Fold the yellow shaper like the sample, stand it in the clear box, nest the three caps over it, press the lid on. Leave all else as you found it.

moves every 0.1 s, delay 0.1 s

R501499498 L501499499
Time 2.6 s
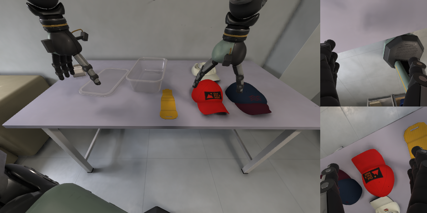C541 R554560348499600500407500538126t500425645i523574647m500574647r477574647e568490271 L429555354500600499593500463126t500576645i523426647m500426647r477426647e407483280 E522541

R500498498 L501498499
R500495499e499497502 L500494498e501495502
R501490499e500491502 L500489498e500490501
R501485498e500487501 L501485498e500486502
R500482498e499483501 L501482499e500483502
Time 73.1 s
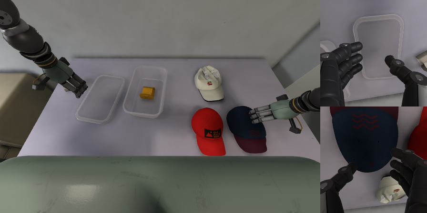C560 R624640314492599511401493492060t500460645i523538647m500538646r477538647e648553240 L407610336500600500406500534041t500530645i523472647m500472647r477472647e367526277 E500560

R500534498493500494500
R500533498497500498500
R500532498499500499500
R500531499499500499500
R499525500
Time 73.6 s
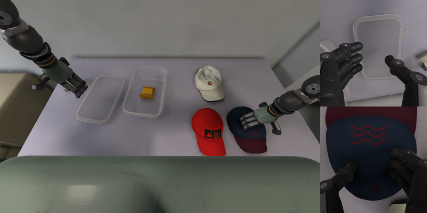C560 R625657313499600501400500493060t500460645i523538647m500538646r477538647e647554250 L407610336500600500406500534041t500530645i523472647m500472647r477472647e367526276 E500560

R499516500
R500508499
hold
Rt500504500i500497500m500497500r500497500
Rt500505500i500495500m500495500r500495500
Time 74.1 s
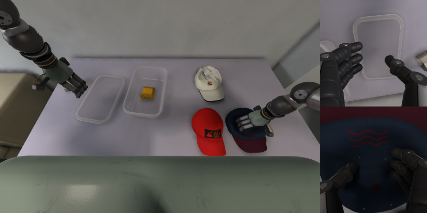C560 R625664314500600500400500493060t500460645i523538646m500538646r477538646e647555254 L407611336500600500406500534041t500530645i523472647m500472647r477472647e368526277 E500560

hold
Rt500505500m500495500r500495500
Rt500505500i500495500m500495500r500495500
Rt500505500r500495500
Rt500505500m500495500r500495500
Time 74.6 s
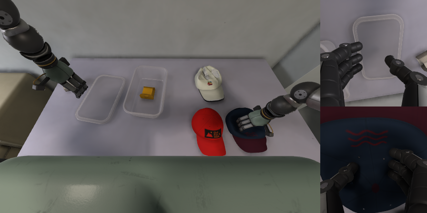C560 R625664314500600500400500493054t500462645i523535646m500534646r477533646e647555254 L407611336500600500406500534041t500530645i523472647m500472647r477472647e368526277 E500560

Rt500505500i500496500r500495500
Rt500505500i500496500m500496500r500495500
Rt500505500i500496500m500496500r500495500
Rt500505500i500496500m500496500r500495500
Rt500505500i500496500m500496500r500495500
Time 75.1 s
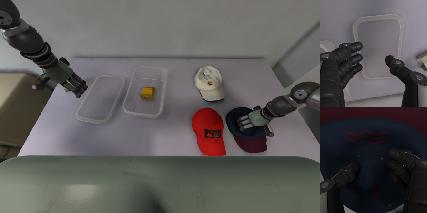C560 R625664314500600500400500493049t500464645i523532646m500530646r477528646e647555254 L407611336500600500406500534041t500530645i523472647m500472647r477472647e368526277 E500560

Ri500496500m500496500
Rt500505499i500496500m500496500r500495500
Ri500496500m500496500
Rt500505500i500496500m500496500r500496500
Rt500505500i500496500m500496500r500496500
Rm500496500r500496500
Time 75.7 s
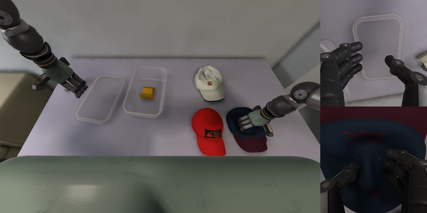C560 R625664314500600500400500493040t500467645i523528646m500525646r477522646e647555254 L407611336500600500406500534041t500530645i523472647m500472647r477472647e368526277 E500560

Rt500505500i500496500m500496500r500496500
Rt500505500m500496500r500496500
Ri500496500m500496500r500496500
Rt500505500m500496500r500496500
Rt500505500i500496500m500496500r500496500
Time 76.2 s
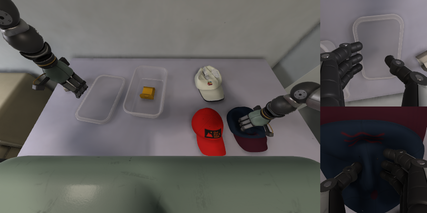C560 R625664314500600501400500493034t500470645i523525646m500521646r477518646e647555254 L407611336500600500406500534041t500530645i523472647m500472647r477472647e368526277 E500560

Rt500505500m500496500r500496500
Rt500499500i500496500m500496500r500496500
Rt500499500m500496500r500496500
Ri500496500m500496500r500496500
Rm500496500r500496500
Ri500496500m500496500r500496500
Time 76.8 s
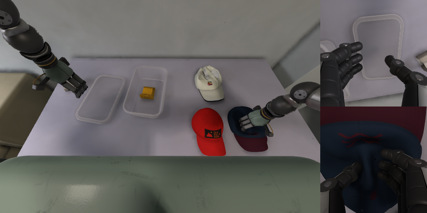C560 R625664314500600501400500493028t500470645i523521646m500516646r477512646e647555254 L407611336500600500406500534041t500530645i523472647m500472647r477472647e368526277 E500560

Rm500496500r500496500
Ri500496500m500496500r500496500
Rm500496500r500496500
Ri500496500m500496500r500495500
Rm500496500
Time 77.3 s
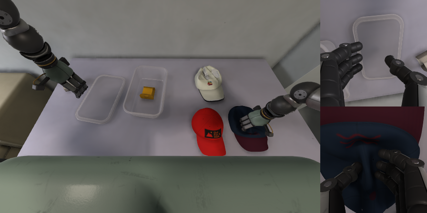C560 R625664314500600501400500493024t500470645i523517646m500512646r477507646e647555254 L407611336500600500406500534041t500530645i523472647m500472647r477472647e368526277 E500560

Ri500496500m500496500r500495500
Rm500496500r500495500
Ri500496500m500496500
Rm500496500
Ri500496500m500496500
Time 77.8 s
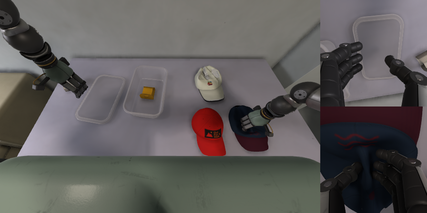C560 R625664314500600501400500493019t500470645i523513646m500507646r477501647e647555254 L407611336500600500406500534041t500530645i523472647m500472647r477472647e368526277 E500560

Rm500496500
Ri500496500m500495500
hold
Ri500496500
hold
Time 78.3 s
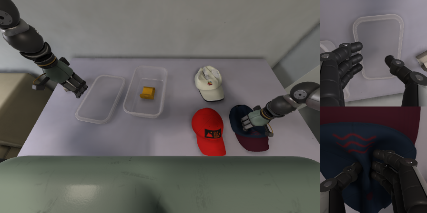C560 R625664314500600501400500493014t500470645i523508646m500502646r477500646e647555254 L407611336500600500406500534041t500530645i523472647m500472647r477472647e368526277 E500560

Ri500496500
hold
Ri500496500
hold
Ri500496500
Ri500496500
Rt500505499i500499499m500498499r500498499
Rt500512497i500496498m500495498r500495498
Rt500517495i500494496m500493496r500492496
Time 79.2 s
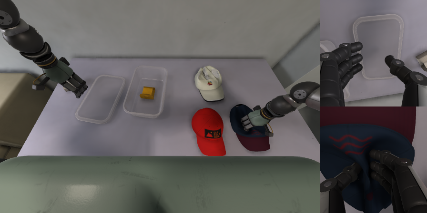C560 R625664314500600500400500493012t500470645i523502646m500500646r477500646e647555254 L407611336500600500406500534041t500530645i523472647m500472647r477472647e368526277 E500560

Ri500494497
Rt500511497i500494498m500495498
Rt500509498
hold
Rt500510497i500495498
R499501498t500510497
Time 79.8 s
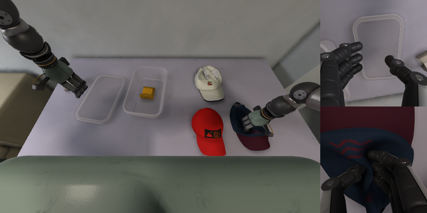C560 R625665314500600500400501493000t500479643i523499644m500497645r477494643e647555254 L407610336500600500406500534041t500530645i523472647m500472647r477472647e367526276 E500560

R499493498
R500483499
R500475503501500502500i500496499r500499500
R500472508502500503500
R500469514503500504500t500510497
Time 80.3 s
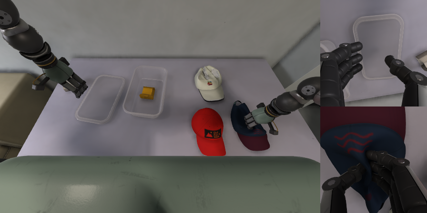C560 R625657314498600501400498493000t500480643i523497644m500497645r477494643e647554251 L407610336500600500406500534041t500530645i523472647m500472647r477472647e367526276 E500560

R499466519503500506500i500496499
R497466524503500506500
R494465528503501505500
R491464530502501505500
R489464532502501505500e495490523
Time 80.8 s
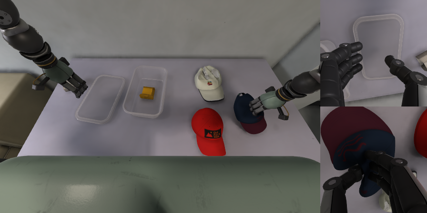C560 R622637329487599507401488494000t500481643i523494644m500498646r477494644e646551255 L407610336500600500406500534041t500530645i523472647m500472647r477472647e367526276 E500560

R485465532502502504500t500510497e495488525
R479467530502502503500e492488528
R471471526500501501500e490486532
R463472524498501499500t500510496e485477539
R458474522497501497500e481471541
